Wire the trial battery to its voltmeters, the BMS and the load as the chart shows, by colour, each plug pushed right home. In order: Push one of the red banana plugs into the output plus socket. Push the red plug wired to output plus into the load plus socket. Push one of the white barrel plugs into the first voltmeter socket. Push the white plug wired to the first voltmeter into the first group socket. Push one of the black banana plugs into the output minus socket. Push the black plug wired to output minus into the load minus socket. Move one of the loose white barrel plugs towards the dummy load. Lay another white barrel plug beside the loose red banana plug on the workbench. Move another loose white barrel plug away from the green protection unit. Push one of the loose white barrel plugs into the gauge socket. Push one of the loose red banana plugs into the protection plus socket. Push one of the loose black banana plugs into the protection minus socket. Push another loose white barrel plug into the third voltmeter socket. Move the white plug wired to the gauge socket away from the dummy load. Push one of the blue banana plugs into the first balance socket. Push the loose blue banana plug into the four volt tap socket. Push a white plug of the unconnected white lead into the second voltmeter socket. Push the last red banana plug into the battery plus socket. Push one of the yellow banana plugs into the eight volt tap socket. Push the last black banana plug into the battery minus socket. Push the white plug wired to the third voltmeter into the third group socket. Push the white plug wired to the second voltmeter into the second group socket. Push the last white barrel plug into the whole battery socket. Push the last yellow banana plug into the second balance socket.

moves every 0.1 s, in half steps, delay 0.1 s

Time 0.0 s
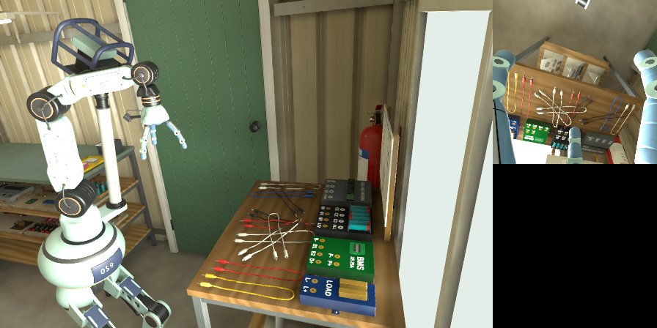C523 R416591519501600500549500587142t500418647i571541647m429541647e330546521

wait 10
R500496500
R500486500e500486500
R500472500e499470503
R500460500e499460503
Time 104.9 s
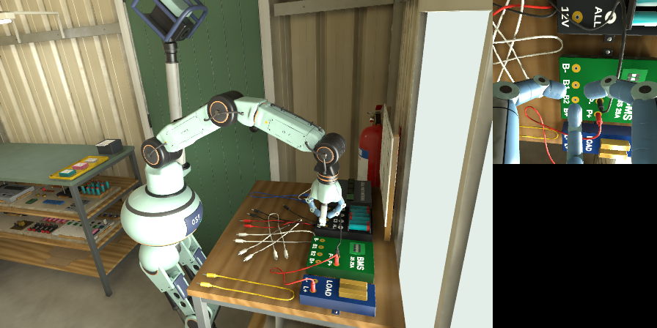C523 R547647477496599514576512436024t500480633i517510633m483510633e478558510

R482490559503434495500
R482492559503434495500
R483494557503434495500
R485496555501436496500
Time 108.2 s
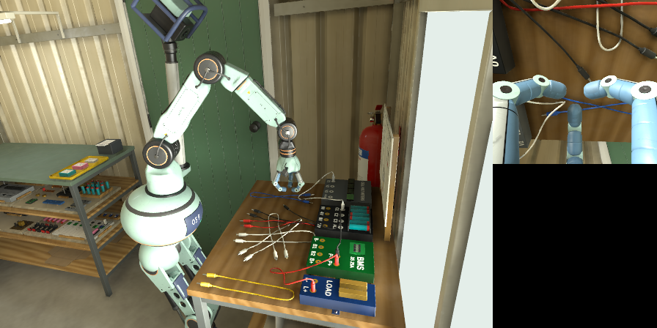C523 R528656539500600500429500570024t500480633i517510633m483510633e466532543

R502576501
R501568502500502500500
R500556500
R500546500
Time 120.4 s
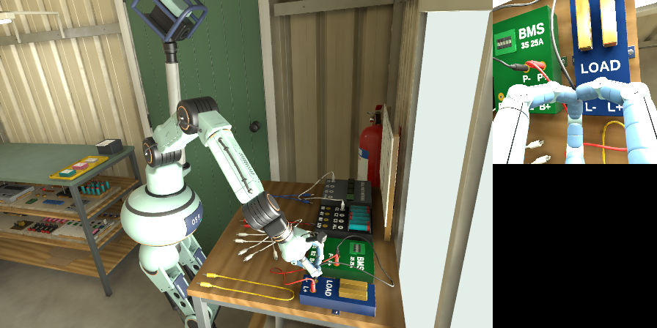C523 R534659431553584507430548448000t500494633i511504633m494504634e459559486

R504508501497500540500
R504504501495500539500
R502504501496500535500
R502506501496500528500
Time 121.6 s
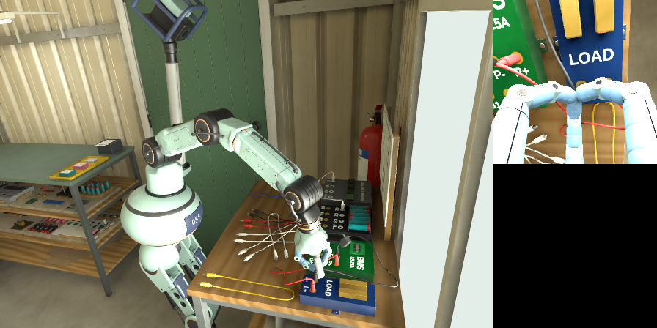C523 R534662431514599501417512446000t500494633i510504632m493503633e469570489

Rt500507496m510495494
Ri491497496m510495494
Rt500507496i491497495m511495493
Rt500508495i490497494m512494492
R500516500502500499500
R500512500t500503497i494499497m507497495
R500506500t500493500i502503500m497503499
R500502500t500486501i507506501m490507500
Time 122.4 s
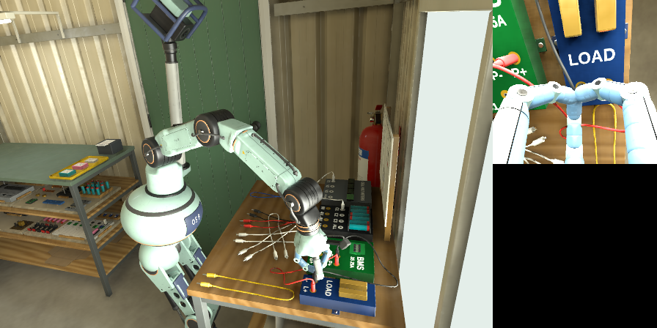C523 R533663431514599502417512446000t500494632i510503631m493503632e469570488

R500498500t500486501i508507502m490508500
R500494500t500490501i507506503m491507501
R501488502t500497500i503502501m496502501
R497476505m499500500
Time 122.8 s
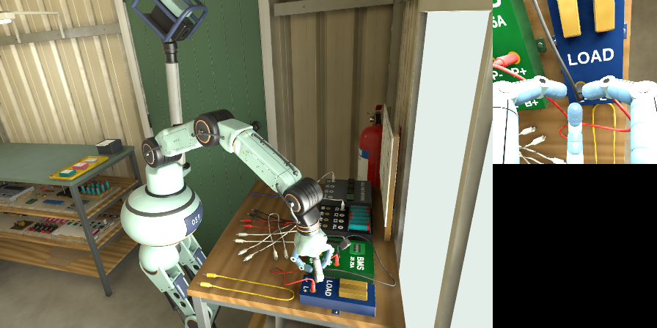C523 R533662430514599502417512446025t500479633i517510633m483510632e469569489

R491464511t500501500i499500500
R472446533498496501500
R452436558499490504500
R435442577500480506500
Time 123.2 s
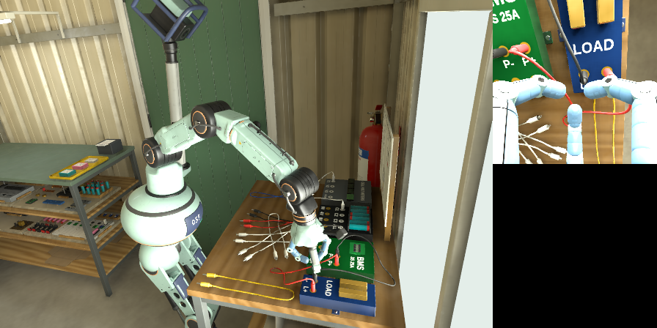C523 R531655434514599502417512445024t500480633i517510633m482510632e466560492

R424460589500472508500
R419476593498466509500
R418486595498464509500
R416494598500462508500
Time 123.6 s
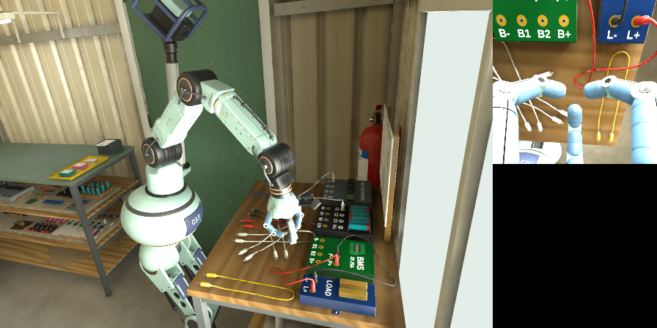C523 R515645452509600502429508430024t500480633i517510633m482510632e457539505

R416500598500458506500
R416508596498456507500
R418514595498454507500
R427518584498454507500
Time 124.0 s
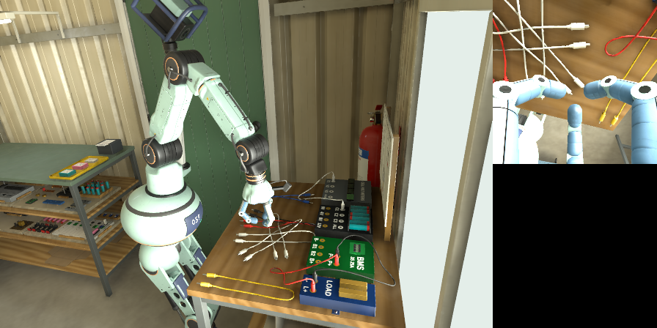C523 R494646476503600501457502410024t500480633i517510633m482510632e444523521

R439522570499458504500
R460524547501468504500
R480520523501478502500
R492512509
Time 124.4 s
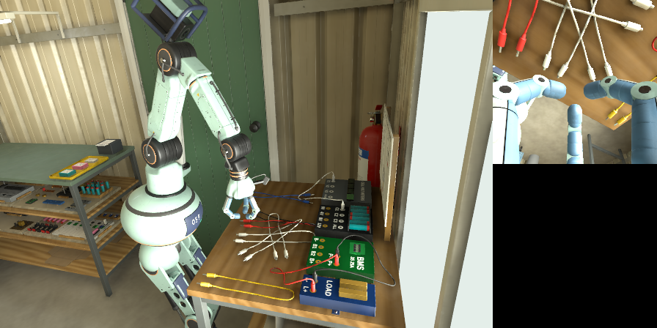C523 R483650489501600500482500402024t500480633i517510633m482510632e441520526

R499504502501498502500
R500500500
hold
R502502499
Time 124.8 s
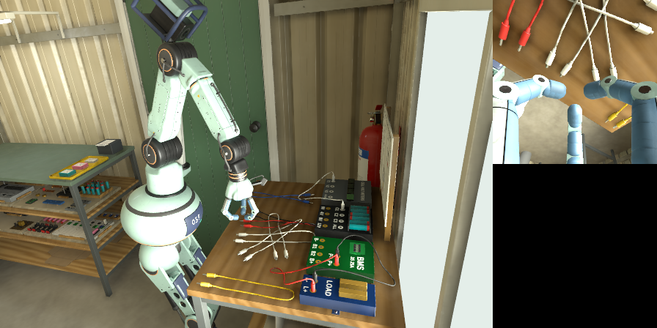C523 R482651490500600500487500401024t500480633i517510633m482510632e441521526

R502518499
R502538499500498500500
R502558499
R504574499499498498500
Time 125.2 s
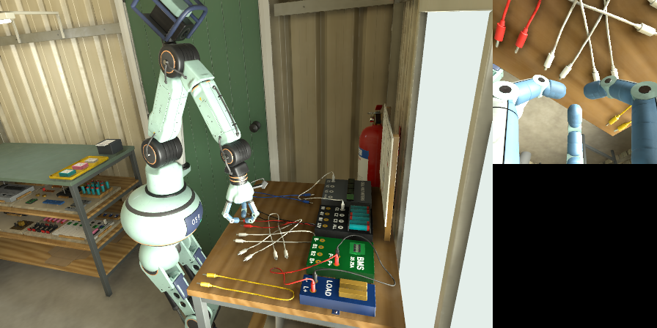C523 R483657489500600500487500401024t500480633i517510633m482510632e446524522

R504576501499496498500
R502570501
R500556500
R500544500
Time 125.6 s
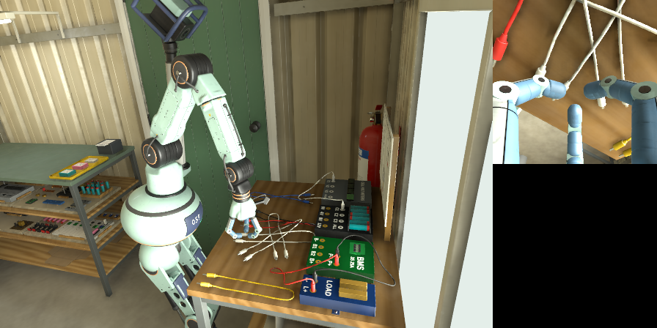C523 R483673490500600501489501401024t500480633i517510633m482510632e456533514

R500530500
R500516500
R500508500
hold
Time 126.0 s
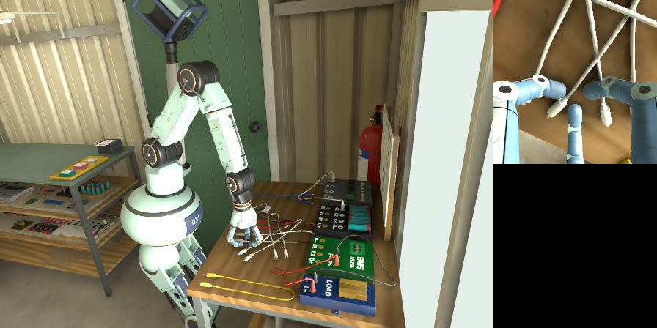C523 R484679489500600500489500401024t500480633i517510633m482510632e458536512

hold
hold
Rt500501500i499499500m501500500
Rt500505500i496497500m504498500
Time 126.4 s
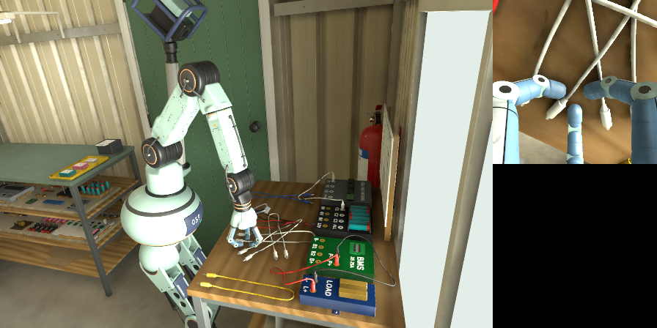C523 R484679489500600500489500401024t500480633i517510633m482510632e459536512

hold
Rt500505500i496497500m504498500
Rt500504500i496497500m504498500
Rt500504500i496498500m504498500
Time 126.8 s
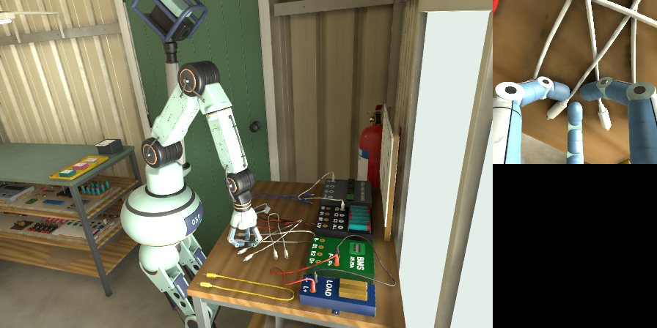C523 R484679489500600500489500401015t500485633i513508633m486508632e459536512

Rt500504500i495498500m504497500
Rt500505500i495498500m504497500
Rt500505500i495497500m504497500
Rt500506499i495497499m505497499
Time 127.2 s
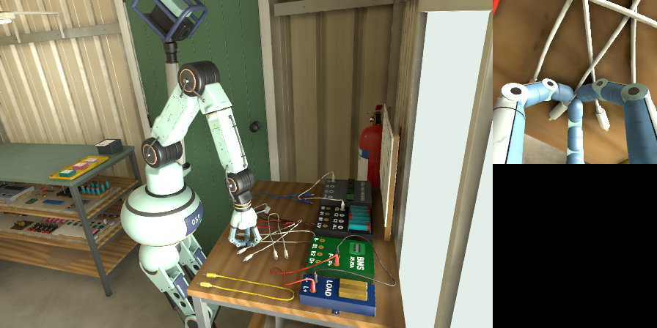C523 R484679489500600500489500401006t500489633i509506633m490506633e458536512

R498502501t500500499i499499499m505496499
Rt500504497i494497496m505496496
Rt500509494i489494492m510493492
Rt500513492i485491488m513491488
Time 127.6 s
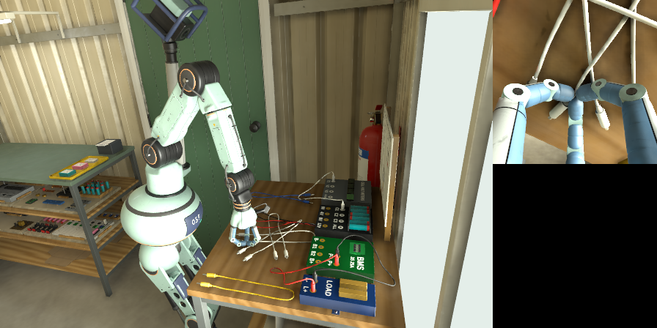C523 R483679489500600500489500401003t500490634i509505634m493505634e458536512

Rt500511493i487493490m511492490
R500496500t500506496i492496494m506495495
R500490500t500505497i494497496m504496497
R500480500
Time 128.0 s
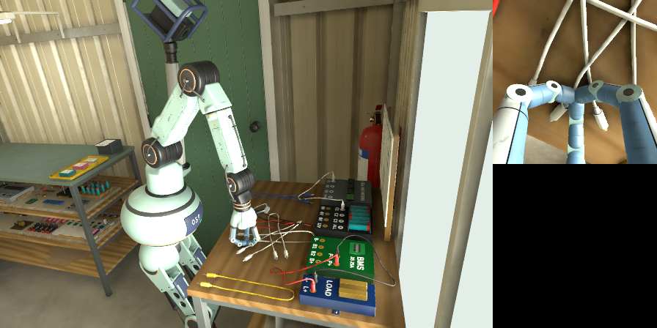C523 R483679490500600500489500401000t500493633i506503632m495505632e458536512

R500468500
R503460491500488500500i493496495
R511462474500470500500
R513472461501456502500
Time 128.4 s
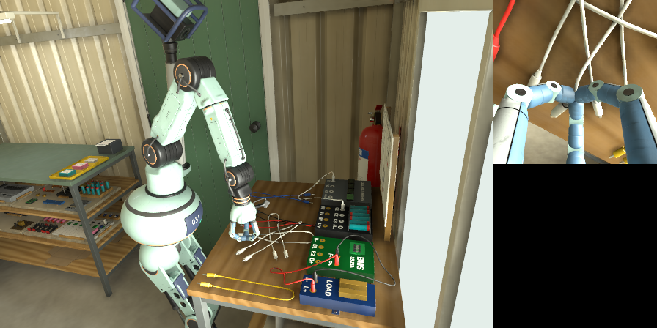C523 R484671488501600500496500400000t500493633i506503633m495505632e454531515

R516482454501448502500t500506496m505495496
R517490453500446500500t500507495i491495493m507494494
R516496454499446498500t500508494i490494492m508493493
R516504454500444500500t500509494i489494491m509493492
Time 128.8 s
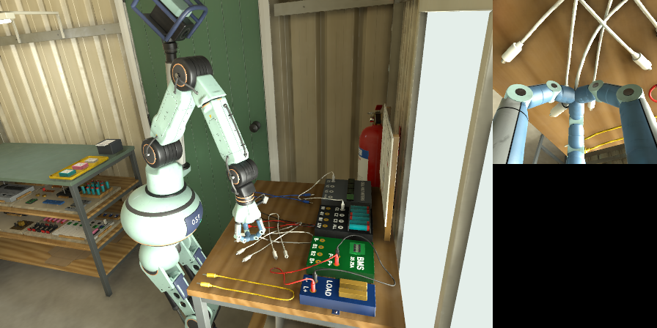C523 R487667478500600500534500406000t500493633i506503633m495505632e453532512

R517508451500444500500t500510493i487493490m510492491
R518516449500448500500t500511492i486492489m511491490
R518526449499452498500
R515534458499464498500
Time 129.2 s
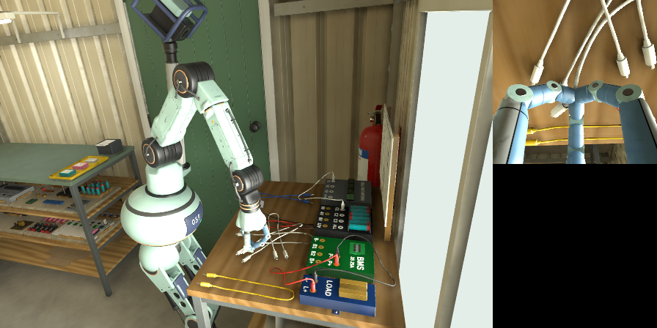C523 R491669469500600500565500424000t500493633i506503633m495505632e455537507

R510534470498480501500t500509493i488494490m510492491
R505528482498492501500t500508494i489495492m509493493
R504520493t500505496i493497495m505495496
R501512498
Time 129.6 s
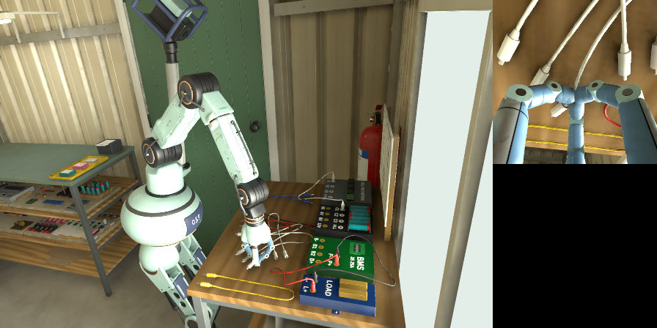C523 R493676461500600500578500438000t500493633i506503633m495505632e459544501

Rt500506496
hold
hold
hold
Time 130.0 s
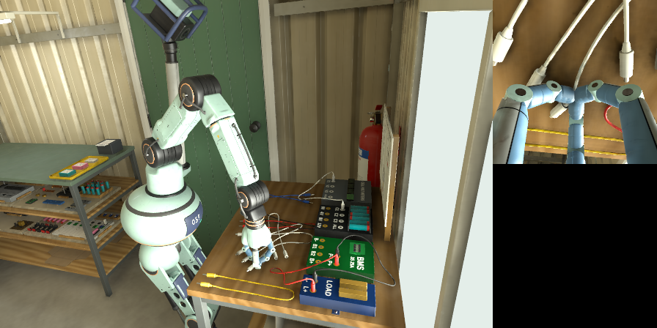C523 R493678461500600500578500438000t500493633i506503633m495505632e459545500

Rt500505496
Rt500501498i498500497m500498498
Rt500492500i506504499m493502500
Rt500487501i511507500m488505501
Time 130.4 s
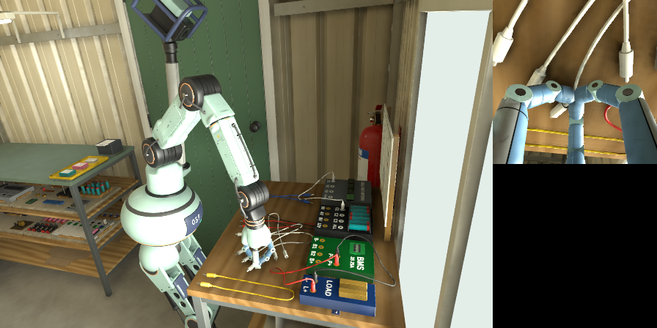C523 R493678461500600500578500437000t500493633i506503633m495505632e459545500

Rt500489499i511506500m488505501
Rt500494499
Ri503502500m497502500
hold
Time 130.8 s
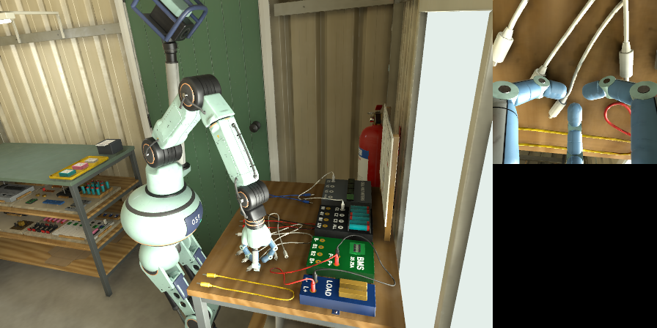C523 R493678461500600500578500437023t500480632i517509632m483509632e459545500

Rt500501500
R500498500
hold
R500496500
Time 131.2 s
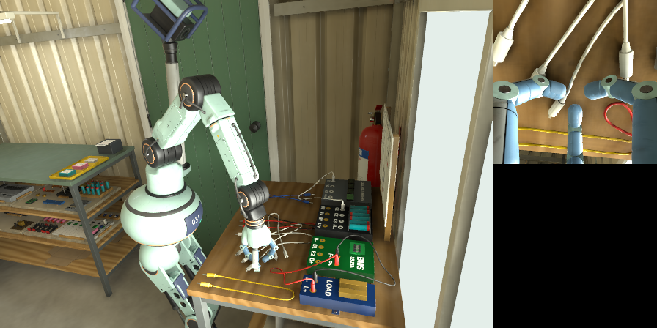C523 R493677461500600500578500437024t500480632i518510632m483510632e459544500

R500490500
R498476501499498498500
R497460505497500497500
R495434512494502495500
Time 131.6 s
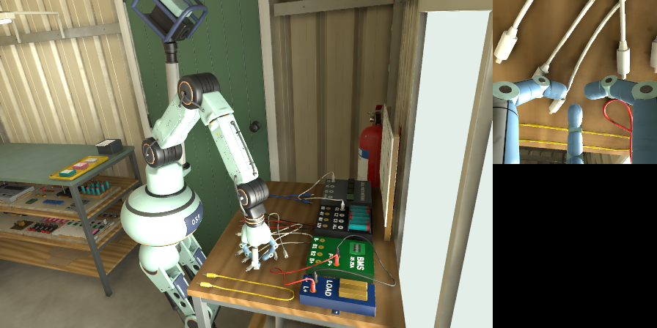C523 R493675461500600499578499438024t500481632i518510632m483510632e458543501

R490414524494502493500
R483408542496508493500
R478416559499514496500
R476442566503518503500
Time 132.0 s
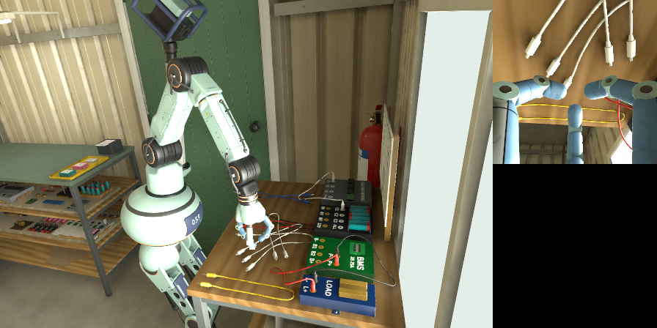C523 R490655468506600495575492434024t500481632i518510632m483510632e446526516

R477470563508518506500
R485498542509514508500
R491514519507508508500
R498512507506504505500
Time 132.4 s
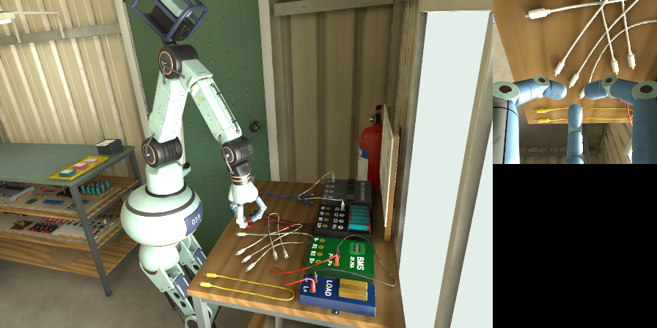C523 R486650479502600498568497426024t500481632i518510632m483510632e443523522

R501504502
hold
hold
R498518501
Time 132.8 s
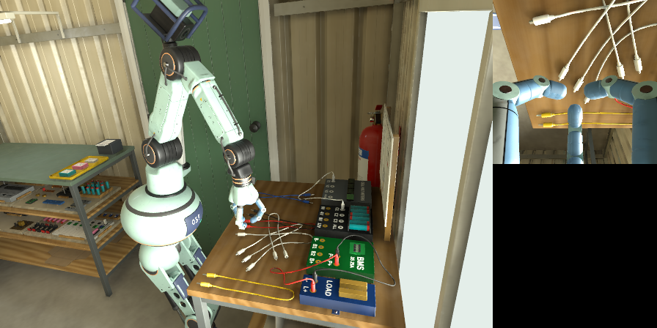C523 R486651480500600500566500425024t500481632i518510632m483510632e444524521

R498538501
R496560499500498500500
R496574501
R496576501
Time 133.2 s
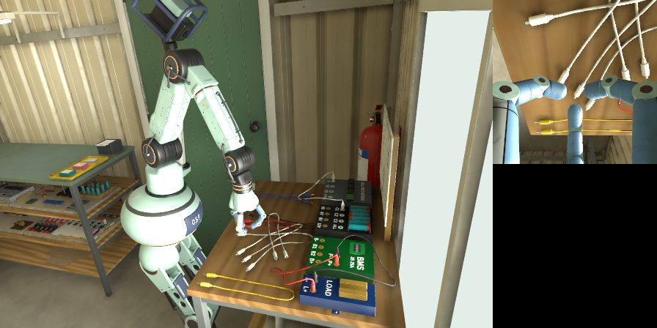C523 R485661480500600500567500426024t500481632i518510632m483510632e450529515

R496568501
R496558501
R498546501
R500530500
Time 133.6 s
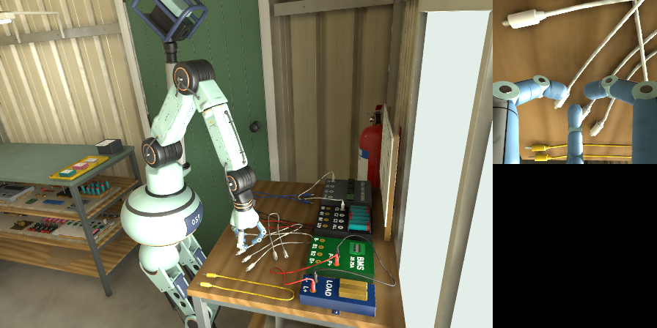C523 R484676481500600500567500426024t500481632i518510632m483510632e457537509

R500516500
R500506500
R500502500
hold
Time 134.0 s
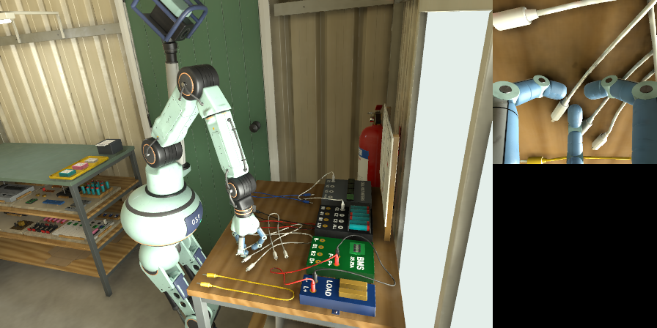C523 R485679480500600500567500426024t500481632i518510632m483510632e458538508

hold
Rt500504500i496498500m504498500
hold
Rt500504500i496498500m504498500
Rt500504500i496498500m504497500
Ri496498500m504497500
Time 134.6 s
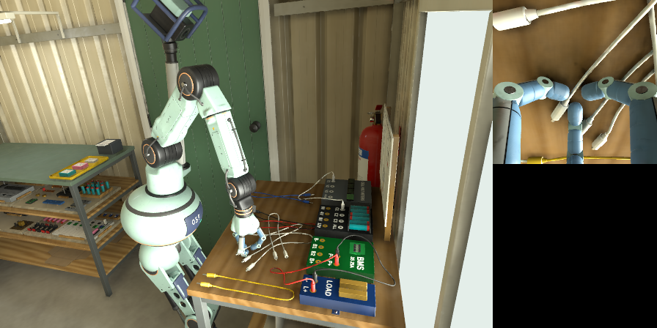C523 R485679480500600500567500426016t500484632i514508632m486508632e458538508

Rt500504500i496497500m504497500
Rt500504500i496497500m504498500
Rt500504500i496497500m504498500
Rt500505500i496497500m504497500
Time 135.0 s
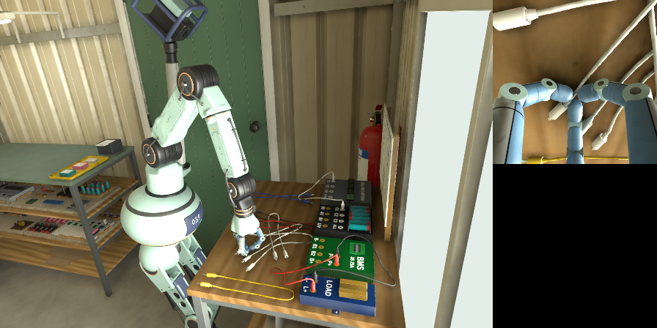C523 R485679480500600500567500426007t500489633i510506633m490506633e458538508

Rt500499500i495497500m504497500
Rt500499499i495497499m505496499
Ri494497499m506496499
Ri494497499m505496499
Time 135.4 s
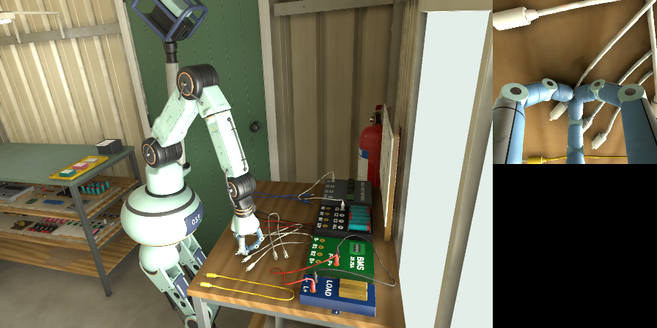C523 R485679480500600500567500426002t500488634i507504634m494504634e458538508

Ri494497499m506496499
Ri497499498m502498498
Rt500507496i492496494m507496494
Rt500511493i487494489m512493489
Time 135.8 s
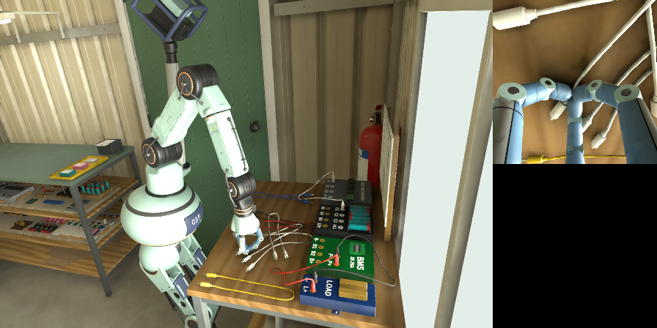C523 R485679480500600500567500426001t500487634i506503634m495503634e458538508

Rt500513491i484492486m515491486
R498500501t500512492
R498492501i485492487m515492487
R500480500t500509494i487493489m513493490
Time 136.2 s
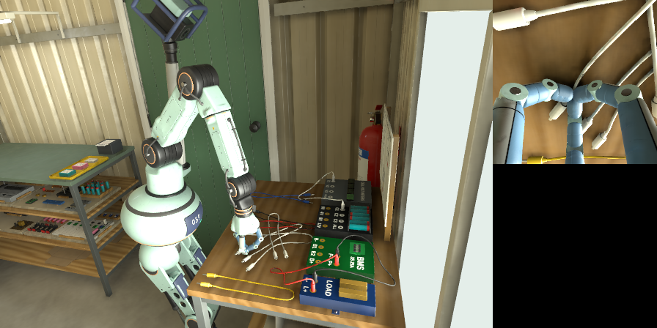C523 R484679480500600500567500426000t500489633i506503633m495502633e458538508

R502466499t500506496i490495493m509495493
R497460511500510500500t500505497i492496494m508496495
R489460534501530502500
R484470553501546502500
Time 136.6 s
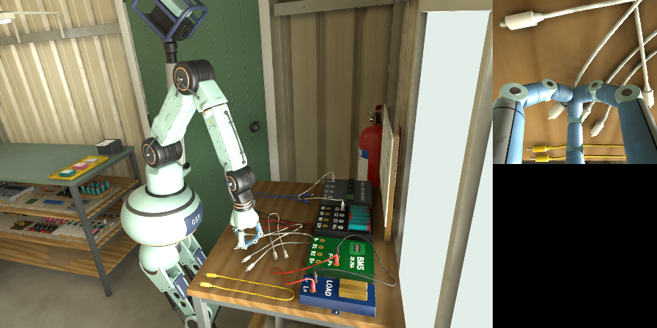C523 R484672481500600500565500424000t500489633i506503634m495503633e454533512

R482482559500554500500t500506496i491495493m509495493
R481494562500558500500t500507495i489494492m510494492
R481502562501558502500t500508494i488494490m511494491
R481512564501556502500t500509493i487493489m512493489
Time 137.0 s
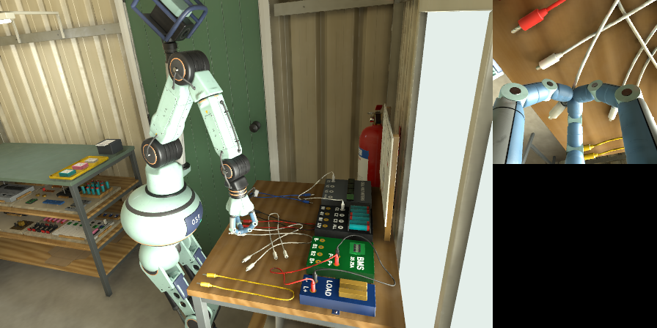C523 R480668496500600500525500403000t500489633i506503634m495503633e451527521

R483524561500550500500t500510493i486492488m514492488
R484532551500538500500t500511492i484492486m515492487
R487536535500522500500
R494532521t500509494i486493489m513493490
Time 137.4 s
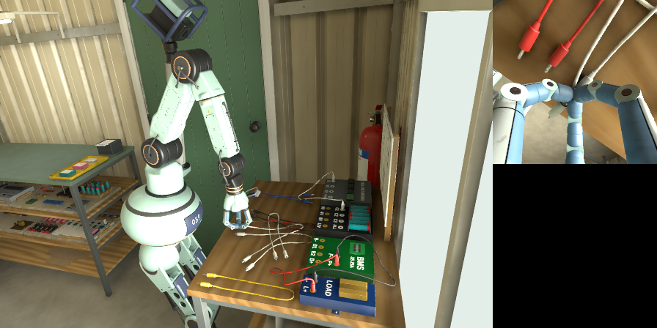C523 R476674508500600500493500400000t500489633i506502633m495503633e455529523

R499520511t500506496i490495493m509495493
R499512504t500505497i492496494m508496495
hold
Rm508496494
